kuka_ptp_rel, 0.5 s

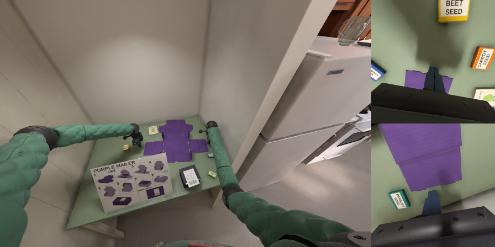R joints 25 3 -1 73 3 -98 92, 842 -267 44, 0 0 -100, 100 -3 0, 0. L joints 73 37 -112 69 87 -54 -56, 859 339 42, 0 0 -100, 100 -4 0, 0. Torso joints 928. Base. Head -5 41. Camera 151 -4 914, 74 -6 -67, -8 -100 0

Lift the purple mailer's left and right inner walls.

R: PTP_REL {A1 0.23, A2 1.05, A3 -1.02, A4 -1.05, A5 1.31, A6 1.07, A7 -4.40}
L: PTP_REL {A1 -0.48, A2 -0.79, A3 0.17, A4 -0.86, A5 0.41, A6 -0.33, A7 -1.72}
L: GRIP(5.0)
SET_base({forward 0.1, left 0.0, turn_left -0.05})
